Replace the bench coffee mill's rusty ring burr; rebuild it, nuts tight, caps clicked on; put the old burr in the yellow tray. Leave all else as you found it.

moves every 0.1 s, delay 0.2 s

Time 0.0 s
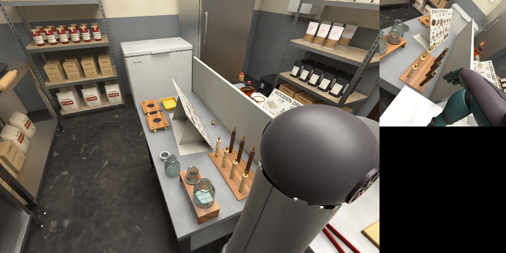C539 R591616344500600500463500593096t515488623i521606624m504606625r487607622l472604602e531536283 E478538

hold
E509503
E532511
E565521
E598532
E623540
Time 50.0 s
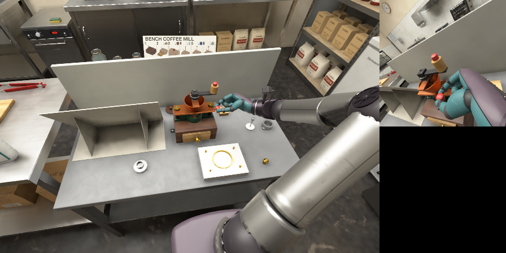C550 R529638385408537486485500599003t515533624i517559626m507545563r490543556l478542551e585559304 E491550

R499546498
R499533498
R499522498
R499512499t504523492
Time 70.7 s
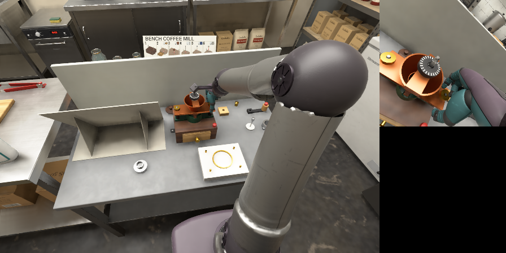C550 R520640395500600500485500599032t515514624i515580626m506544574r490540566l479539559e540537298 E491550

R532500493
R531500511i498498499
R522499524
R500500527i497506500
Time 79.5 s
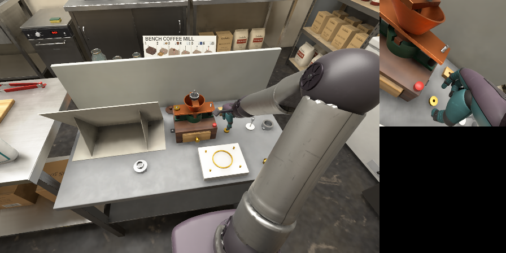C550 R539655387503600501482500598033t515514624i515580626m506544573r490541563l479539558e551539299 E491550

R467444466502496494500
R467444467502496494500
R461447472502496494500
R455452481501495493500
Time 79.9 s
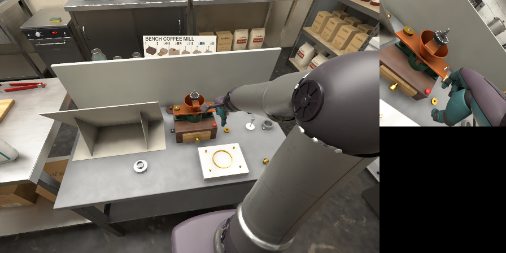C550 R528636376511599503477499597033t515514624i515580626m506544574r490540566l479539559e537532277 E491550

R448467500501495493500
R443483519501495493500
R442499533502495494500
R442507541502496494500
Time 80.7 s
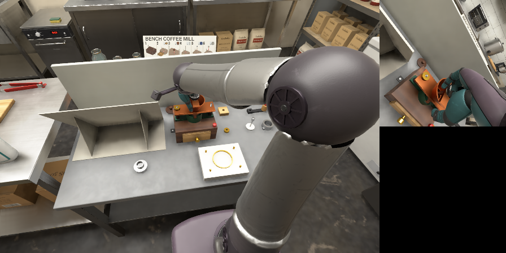C550 R493627388525596508467501594033t515514624i515580626m506544574r490540566l479539559e533535292 E491550

R486537510
R495531503501499500500
R500520500
hold
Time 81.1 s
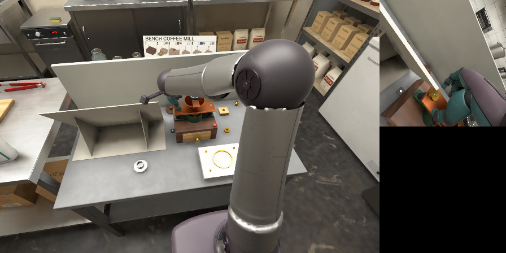C550 R485639393528596509465501594033t515514624i515580626m506544574r490540566l479539559e527539303 E491550

hold
hold
hold
hold
hold
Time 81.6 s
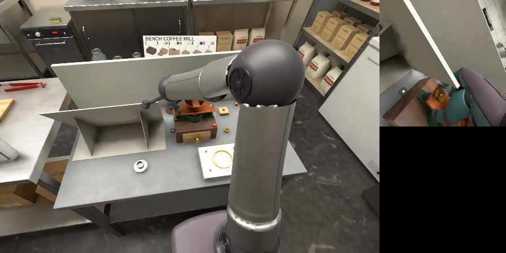C550 R485641393527596510465500594033t515514624i515580626m506544574r490540566l479539559e526540304 E491550

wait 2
R495499486
R491499473501500500500
R497499466
R510498469
R525499484
R534499499i499494499
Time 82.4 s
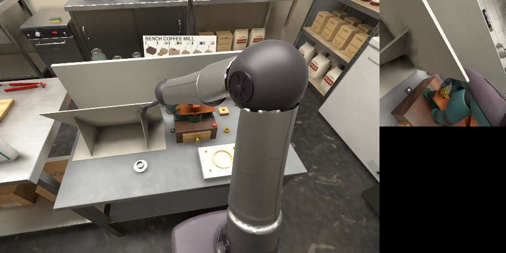C550 R483641386527596511465499594035t515514624i515583626m506544574r490540566l479539559e526537298 E491550

R532500517i498493499
R518500529i497501499
R494500527i498504500
R477500517i498505500
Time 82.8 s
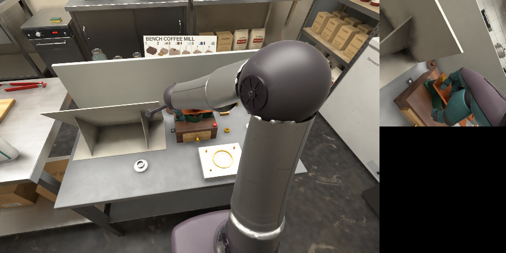C550 R492641386527596511464499593030t515514624i516573625m506544574r490540566l479539559e528537297 E491550

R470499498
R474498482i501502501
R489498472
R507499471
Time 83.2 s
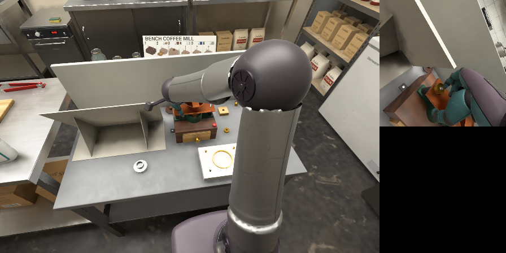C550 R486641390527596510465500594034t515514624i513582625m507544574r490540566l479539559e525538300 E491550

R526499484i501494500e512493485
R534500500i500492500
R532500517i499491499
R518500528i498500500
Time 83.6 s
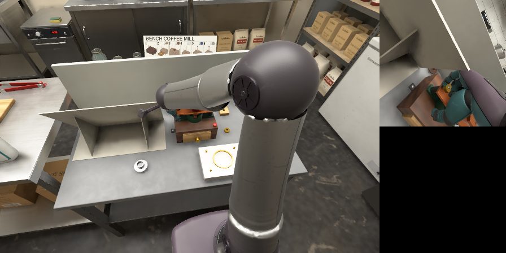C550 R487640383527596511464499593033t515514624i518581626m507544574r490540566l479539559e528536296 E491550

R495500526i498504500
R478500517i498507500
R470500499i498509500
R472499483i500508500
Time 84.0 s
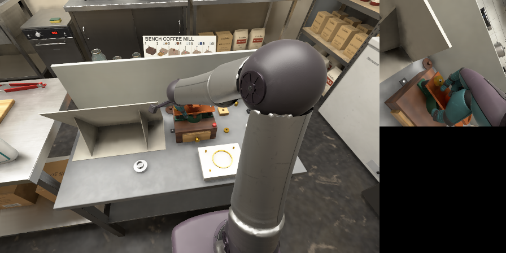C550 R491641390527596511465500594029t515514624i515572625m507544574r490540566l479539559e527538301 E491550

R487499472
R507498471i502497501
R525499484i501495501
R534500500i500492500
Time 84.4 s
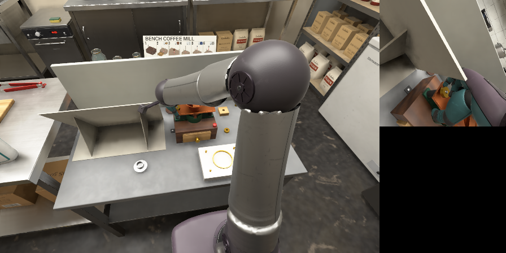C550 R483641387527596511465500594035t515514624i514585625m507544574r490540566l479539559e526538299 E491550

R532501517i498488500
R525502528i495487499
R510503529i492489499
R498503524i490498499
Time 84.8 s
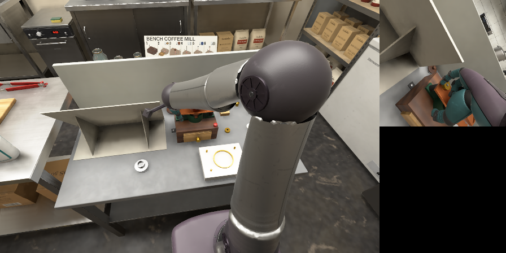C550 R488639385525596513461498592033t516514624i524580626m507544574r490540566l479539559e529536297 E491550

R492502509i490504500
R492501494i490512502
R503499482i491517502
R515499478i491518501
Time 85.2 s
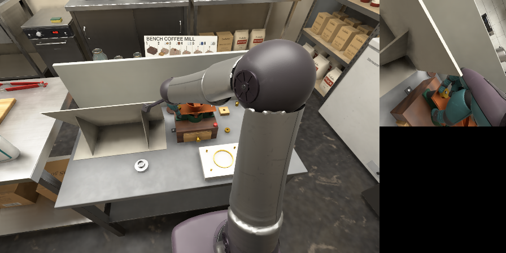C550 R484640389525596511461499592024t515514624i519563623m507544574r490540566l479539559e528538301 E491550

R528499487i492515500
R536499501i493510499
R534499519
R516499529i494511499
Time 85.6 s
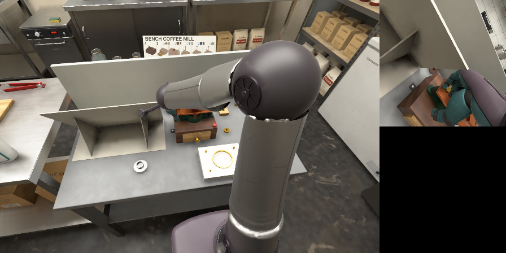C550 R487640383527596511463500593031t515514624i513577625m507544574r490540566l479539559e528536295 E491550

R493500527i495508499e500510524
R477499516i501496500
R472498497i503493500
R475498482i503493500
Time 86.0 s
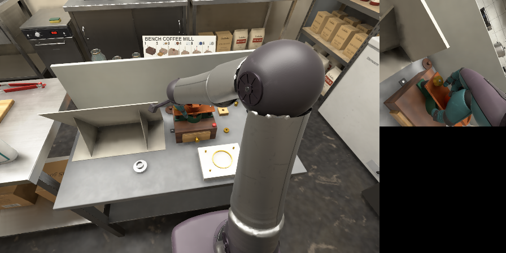C550 R491640390527596511465500594037t515514624i512587625m507544574r490540566l479539559e528537299 E491550

R491499473
R509499472i501495500
R525499484i500495500
R534499500i499493500
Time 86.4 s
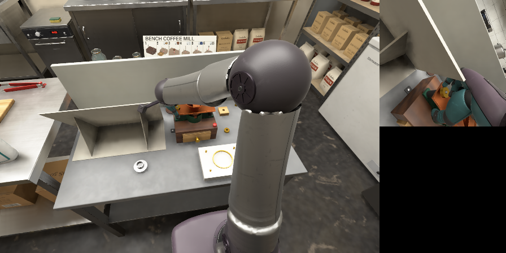C550 R483640385527596511465500594034t516514624i515583625m507544574r490540566l479539559e526537297 E491550

R530500517i498495500
R517499528
R494500525i499503500
R478500518
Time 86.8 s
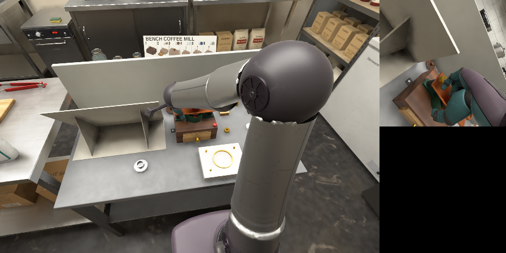C550 R492640386527596511465500594030t515514624i515574625m507544574r490540566l479539559e528536297 E491550

R477499514i500503500
R483498513i501502500
R493498509
R498498505
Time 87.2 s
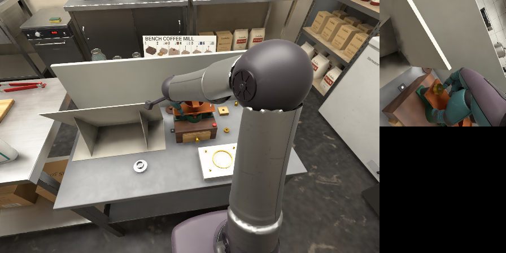C550 R486640393528596510465500594032t515514624i514579625m507544574r490540566l479539559e526539303 E491550

hold
hold
hold
R495501483
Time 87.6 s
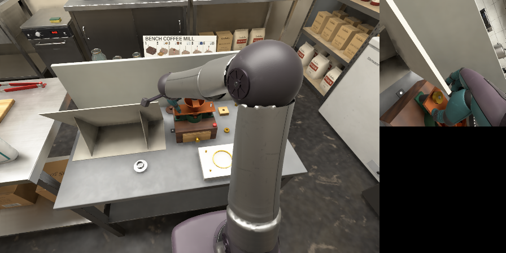C550 R485639395527596511465500594033t515514624i515580625m507544574r490540566l479539559e526540304 E491550

R492502468
R498501461
R511500467
R526500483i500498500
R535500499i499492500
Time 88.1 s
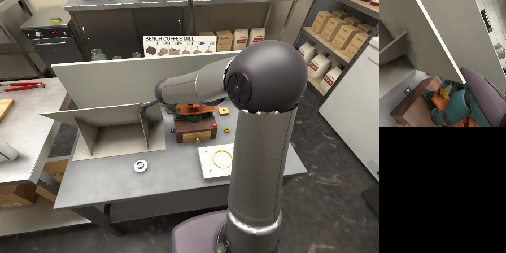C550 R483640386527596511465499594035t515514624i515584625m507544574r490540566l479539559e525537297 E491550

R533501516i498488500
R524502529i496492500
R497501528i497502500
R477500518i497505500e494509522
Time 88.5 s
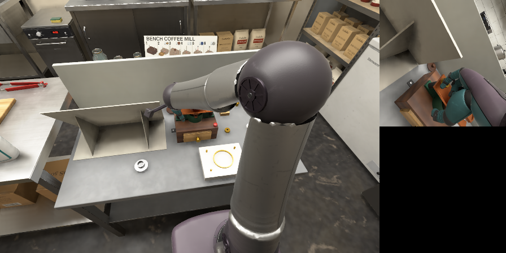C550 R492640386527596511464499593029t515514624i517572625m507544574r490540566l479539559e528536297 E491550

R470499499i498505500
R472499482i500505500
R487498472i501501500
R506499471
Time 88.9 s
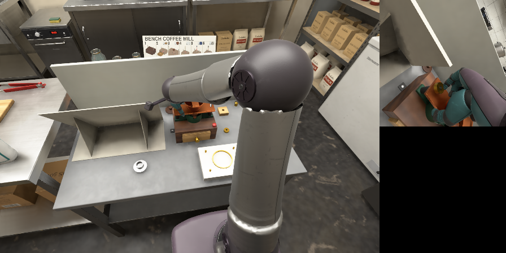C550 R486640390527596510465500594034t515514624i513582625m507544574r490540566l479539559e525538300 E491550

R525499483i501493500
R535500499i500491500
R533500517i498488500
R522500529i497495500
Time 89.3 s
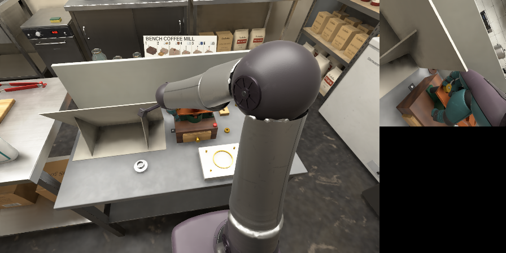C550 R486640383526596512463499593036t515514624i518586625m507544574r490540566l479539559e528536295 E491550

R495500527i498503501
R477500517i499504500
R470499498i500504500
R473498482i501504500
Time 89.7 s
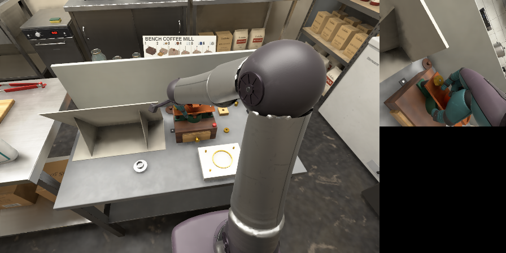C550 R490640390527596510465500594031t515514624i515575626m507544574r490540566l479539559e527538300 E491550

R489498472
R508499471
R526499484i501495500
R535500499
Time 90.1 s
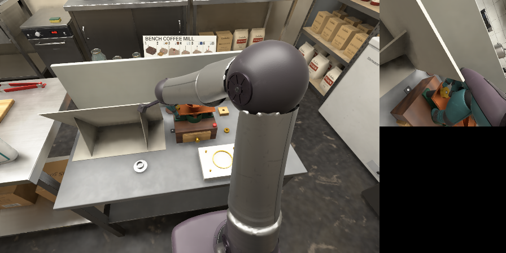C550 R483640386527596511465500594035t515514624i515583626m507544574r490540566l479539559e525537297 E491550

R532501516i498491499
R520500528i496499499
R494500526
R477500516i498503500
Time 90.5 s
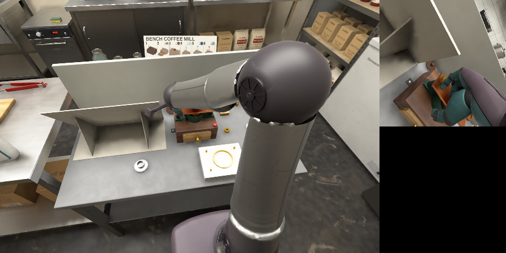C550 R492640386527596511465499593030t515514624i516574625m507544574r490540566l479539559e528536297 E491550

R471499498i500503501
R475499482i500502501e494500498
R491499472
R509499472i501496500
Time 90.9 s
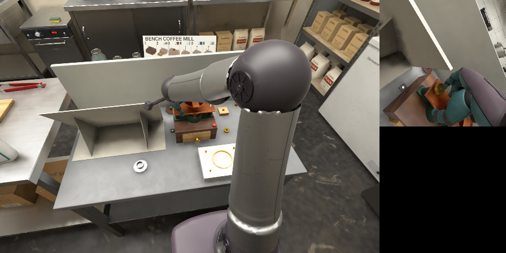C550 R485640390527596510465500594034t515514624i514582625m507544574r490540566l479539559e525538300 E491550

R526499484
R535499500i500495499
R529500517
R514500527i499503500
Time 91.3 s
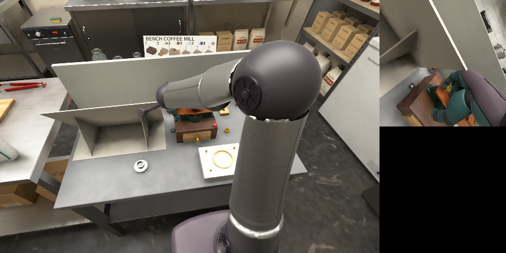C550 R487640383527596511464499593031t515514624i516576625m507544574r490540566l479539559e527536295 E491550

R494500525i499505501
R478500516i499506501
R471499498
R475499482i500502500
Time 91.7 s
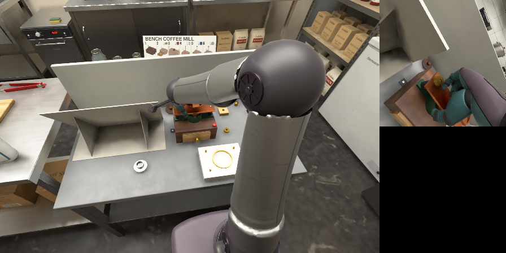C550 R490640390527596510465500594032t515514624i515578625m507544574r490540566l479539559e527538300 E491550

R491499472i501499500
R509499472
R526499485i501496500
R535499501
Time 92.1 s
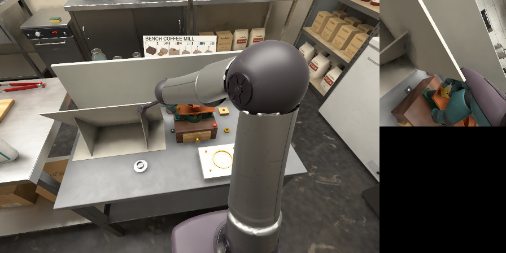C550 R483640387527596511465500594034t515514624i515583626m507544574r490540566l479539559e525537298 E491550

R529500518i499499499
R514500528
R493500526i498505500
R478500518i499505500
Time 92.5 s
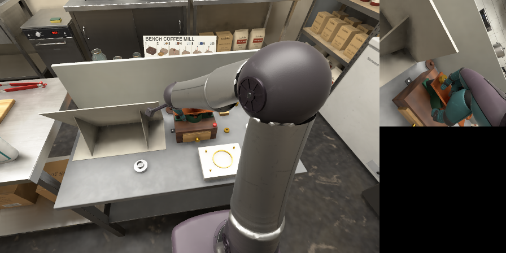C550 R492640386527596511465499594031t515514624i516575625m507544574r490540566l479539559e527536297 E491550

R477498513
R484498512i500501500
R494498510i501499500
hold
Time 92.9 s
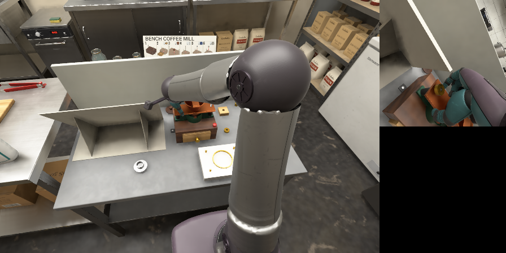C550 R486640393527596510465500594033t515514624i514581625m507544574r490540566l479539559e525539302 E491550

hold
hold
Rt500505500i500496500
hold
Ri500496500
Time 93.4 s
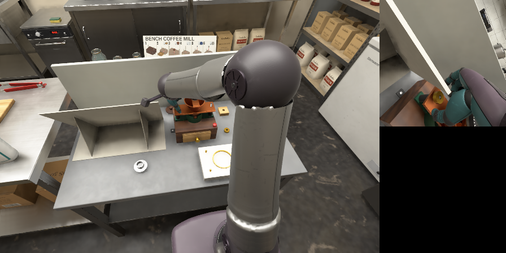C550 R485639395527596511465500594033t515514624i515580625m507544574r490540566l479539559e525540303 E491550

Rt500504500i500496500
Rt500504500i500496500
Ri500496500
Rt500504500i500496500
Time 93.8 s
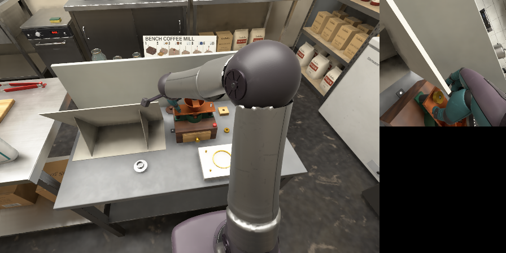C550 R485640395527596511465500594025t516520624i515574625m507544574r490540566l479539559e525540303 E491550

hold
Rt499504500i499497500
Rt499504500i499497500
Ri500497500
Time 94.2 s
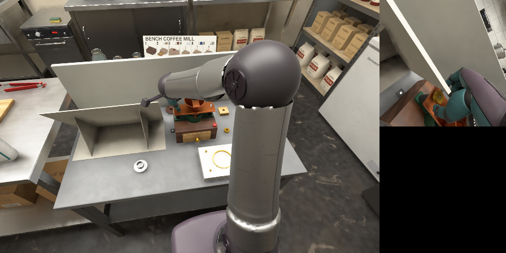C550 R485640395527596511465500594018t516524624i515570625m507544574r490540566l479539559e525540303 E491550

Rt500504500i500496500
Rt500504500i500496500
Rt500499500i500496500
Rt501505499i501496499r500500499
Rt501509498i502492498m500500497r500500497l500500498
